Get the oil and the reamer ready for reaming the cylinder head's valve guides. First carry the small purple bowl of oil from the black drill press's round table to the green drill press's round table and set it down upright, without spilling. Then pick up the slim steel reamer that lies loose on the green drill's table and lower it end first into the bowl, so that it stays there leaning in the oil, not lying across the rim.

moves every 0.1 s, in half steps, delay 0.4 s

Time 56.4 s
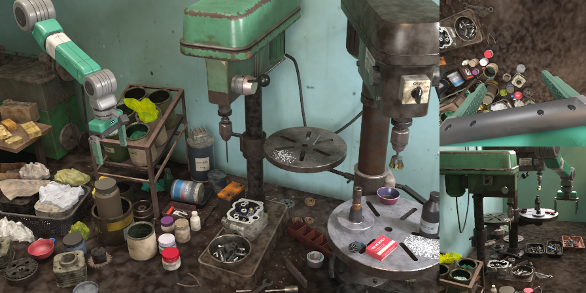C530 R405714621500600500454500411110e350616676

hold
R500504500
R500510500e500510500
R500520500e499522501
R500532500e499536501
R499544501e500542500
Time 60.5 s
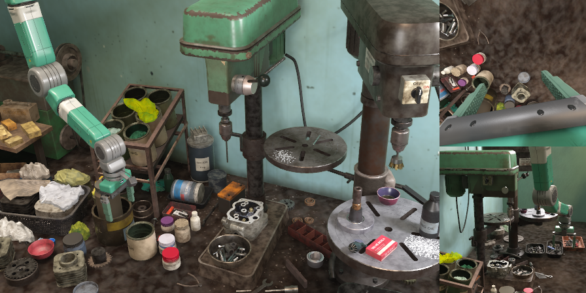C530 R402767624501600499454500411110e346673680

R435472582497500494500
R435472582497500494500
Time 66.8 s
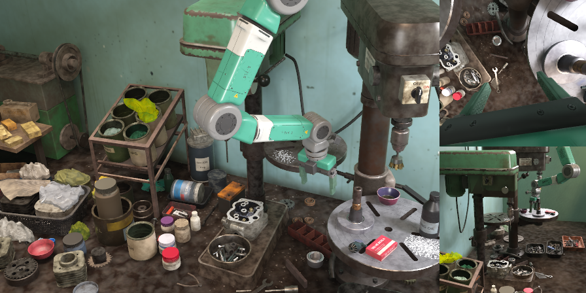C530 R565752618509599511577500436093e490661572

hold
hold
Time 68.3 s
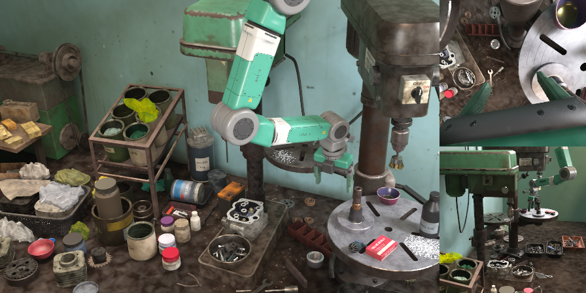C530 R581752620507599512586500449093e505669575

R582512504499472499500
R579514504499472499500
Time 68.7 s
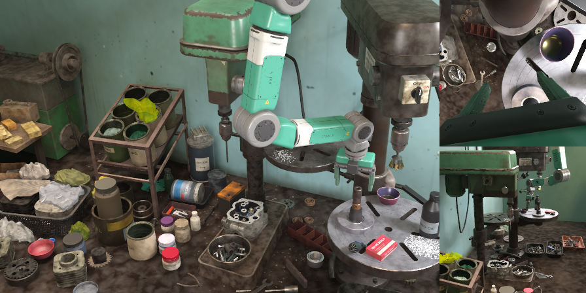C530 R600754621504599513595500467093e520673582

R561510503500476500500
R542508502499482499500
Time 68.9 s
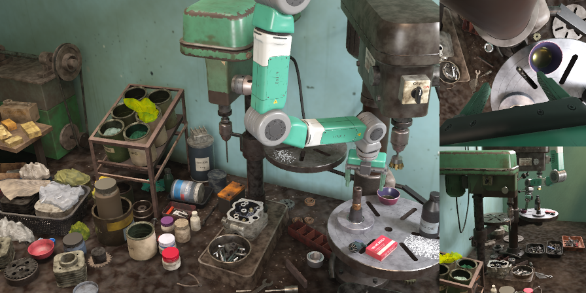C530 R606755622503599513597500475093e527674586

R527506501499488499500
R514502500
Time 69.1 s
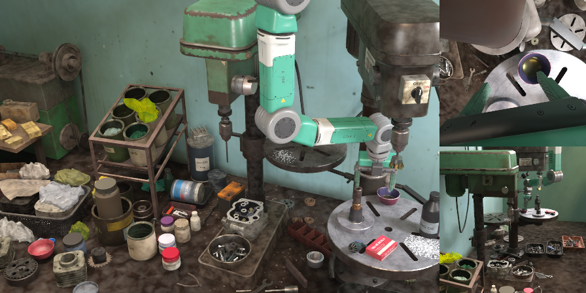C530 R613757622502599514599501484093e535674590

R504500498500498500500
hold
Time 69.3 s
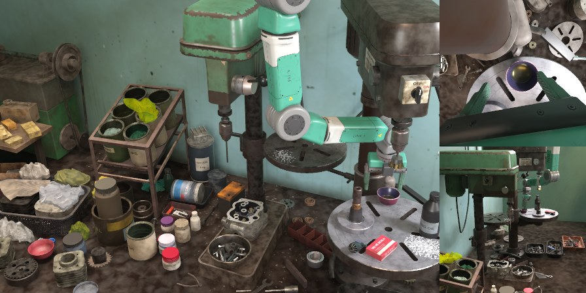C530 R620758623500599514600500493093e540674593

hold
hold
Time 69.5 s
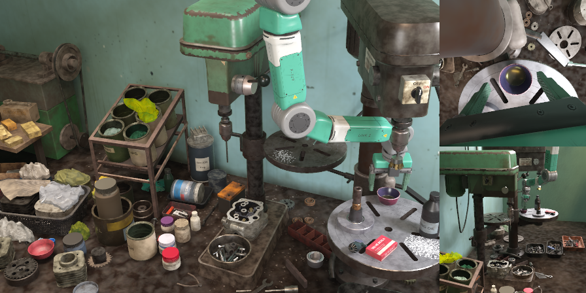C530 R621758623501599514600500496093e542674594

R500510500
R500522500
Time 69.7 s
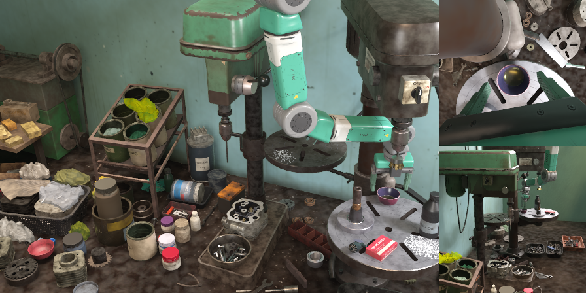C530 R622758622500599514600500496093e542674594

R500534500
R500540503500500500492
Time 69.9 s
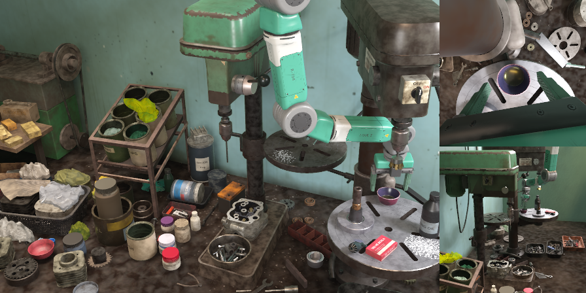C530 R622758622500599514600500496093e542674594

R499538501
R500528500
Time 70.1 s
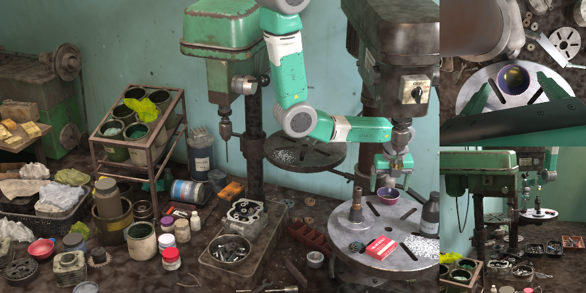C530 R622760622500599514600500496093e542674594

R500514500
R500506500
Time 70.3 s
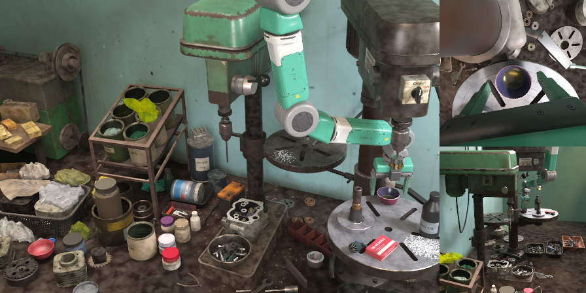C530 R622764623500599514600500496085e544673595

hold
R499500499500500500480
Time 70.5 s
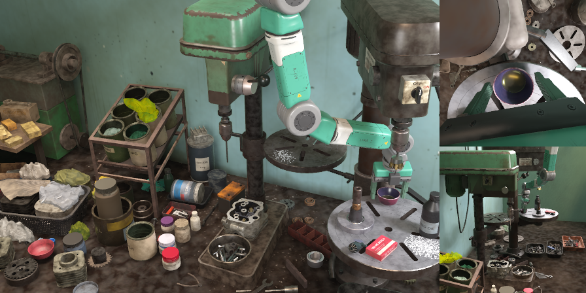C530 R621768623500599514600500496085e545673596

hold
hold
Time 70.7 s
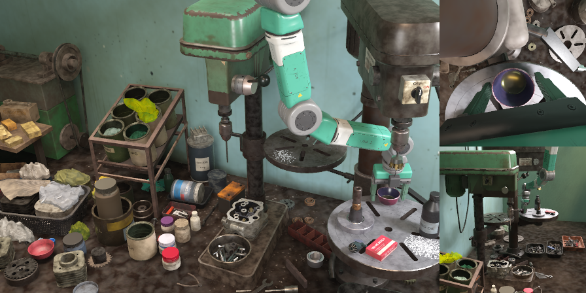C530 R622768623500599514600500496085e545673596

hold
hold
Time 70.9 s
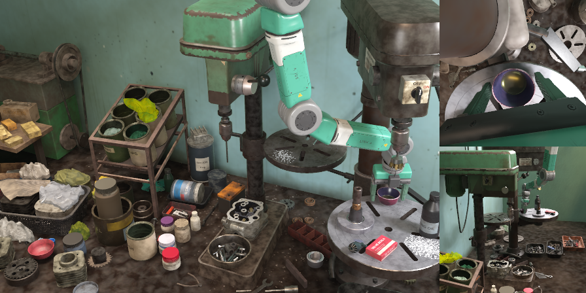C530 R621768623500599514600500496078e545673596

R501500501500500500493
R501500501500500500504
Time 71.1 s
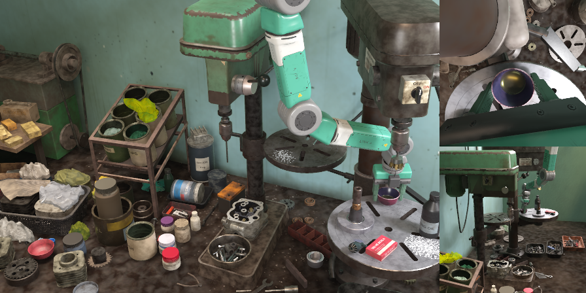C530 R621768622500599514600500496070e545673596

hold
hold
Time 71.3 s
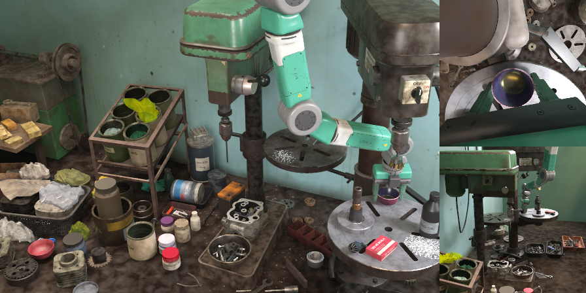C530 R621768622500599514600500496070e545673596

hold
hold
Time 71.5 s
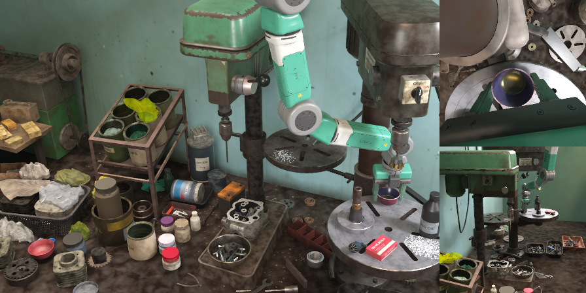C530 R622768623500599514600500496070e545673596

hold
R500494500
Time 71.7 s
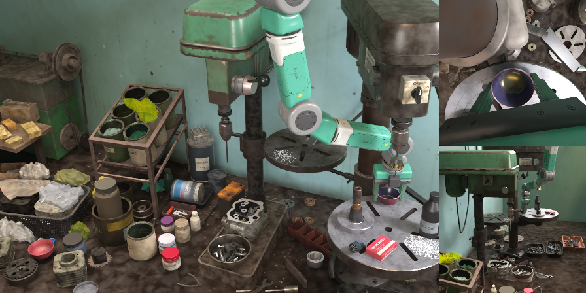C530 R622768623500599514600500496070e545673596

R500488500
R500480500
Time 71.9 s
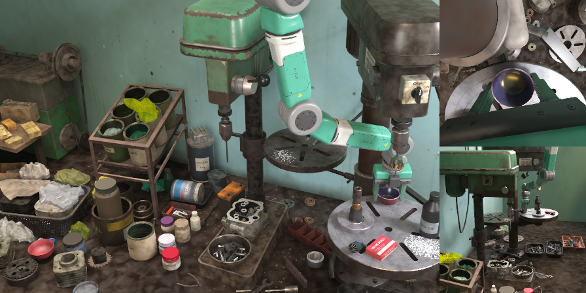C530 R622768623500599514600500496070e545673596

R500476500
R500478500
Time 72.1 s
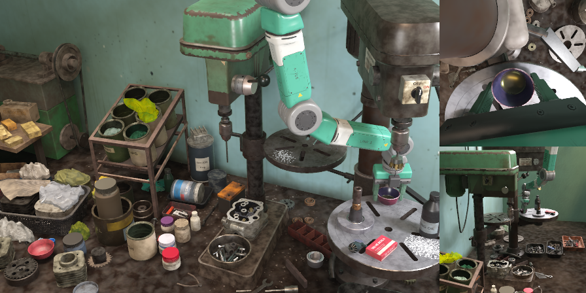C530 R622768623500599514600500496070e545673596

R499484499
R500492500
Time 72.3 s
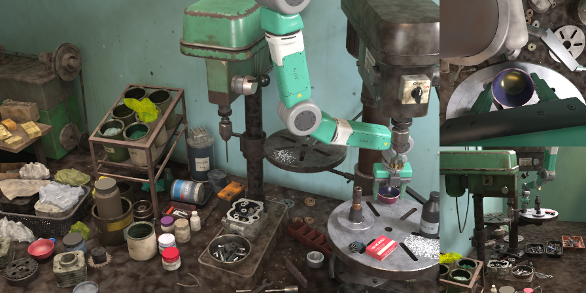C530 R622766623500599514600500496070e544673595

hold
hold
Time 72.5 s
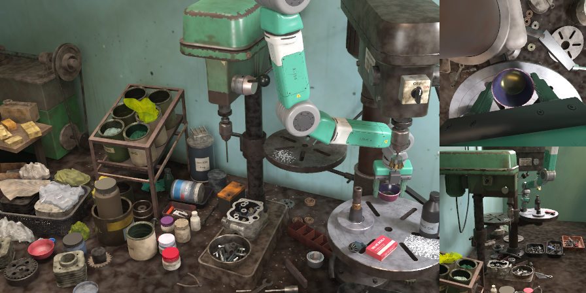C530 R622764623500599514600500496070e543673595

R490496499
R477490498500502500500
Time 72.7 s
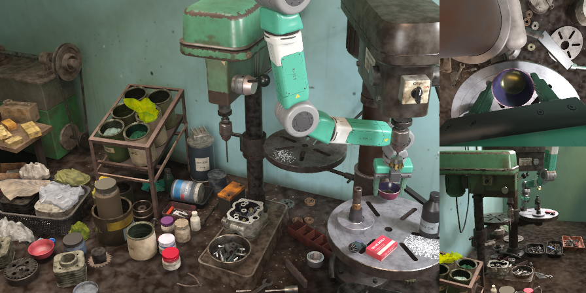C530 R621763623500599514600500496070e543673595

R457484495500506500500
R440478496500508500500
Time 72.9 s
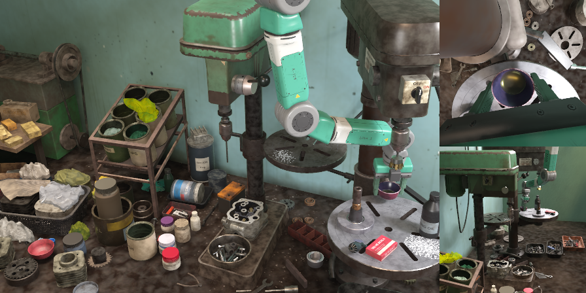C530 R622763623500599514600500496070e543673595

R422474498500510500500
R408470504500510500500
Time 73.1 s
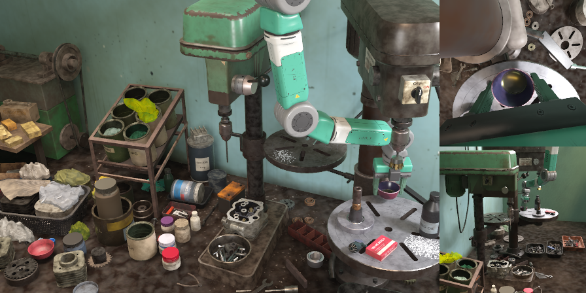C530 R619761622501599514600500495070e541674593

R403470509501512501500
R403472518501514501500
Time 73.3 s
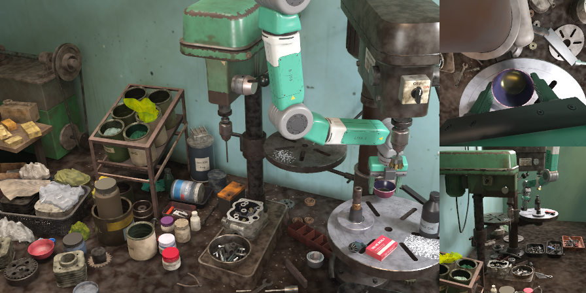C530 R615760622501599514600500493070e535674590

R406476529501516501500
R408478542500516500500e437484473
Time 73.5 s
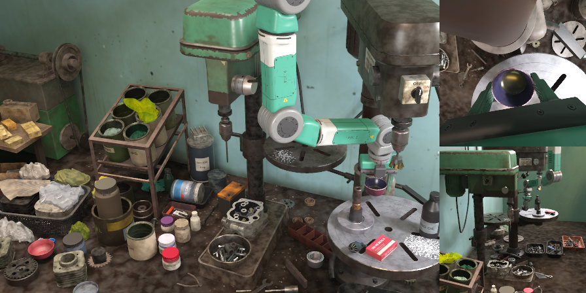C530 R606757622502599513599499489070e527674585

R415482557500516500500
R427488571501516501500
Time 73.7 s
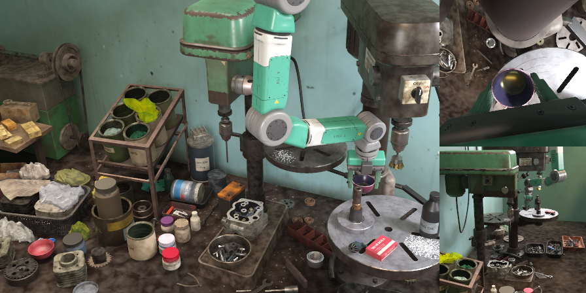C530 R596754623502599514599500484070e519673580

R443492583501516501500
R455496590500514500500
